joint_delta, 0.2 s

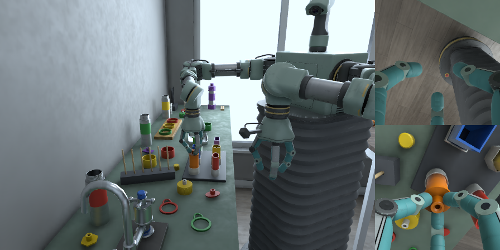R joints 90 35 -101 106 -121 95 77, 470 -153 116, -2 0 -100, -83 56 2, 18, tips 0 -17 145, 15 9 146, -14 8 146. L joints 90 54 -84 121 -126 117 -37, 418 250 210, 0 0 -100, 42 -91 0, 46, tips 0 31 146, 27 -16 146, -27 -16 146. Torso joints 412. Base. Camera 868 748 546, -36 -88 -31, -92 39 -2

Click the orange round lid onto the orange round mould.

R522484509500515520493514t500492500i507504500m493504500 L500500500500500500500499t500499500i500500500m500500500 B500500500
